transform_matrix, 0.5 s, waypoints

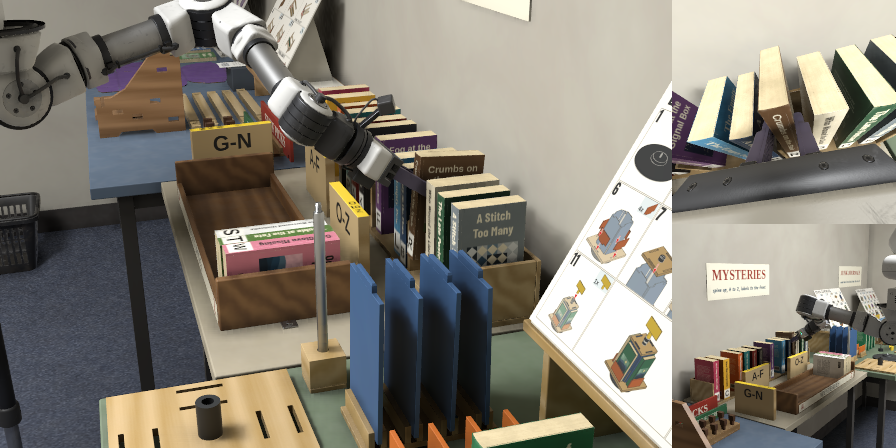R 851 -252 160, 83 0 -56, -1 -100 -1, 28. Base. Camera 355 -1510 630, 25 89 -37, 96 -28 -2
matrix: 0.562 -0.008 0.827 0.851 -0.010 -1.000 -0.004 -0.252 0.827 -0.006 -0.563 0.160; gripper: 0.028
base: 0.000 0.000 0.000

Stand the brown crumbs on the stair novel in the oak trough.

matrix: 0.754 -0.011 0.657 0.839 -0.014 -1.000 -0.002 -0.252 0.657 -0.008 -0.754 0.263; gripper: 0.018
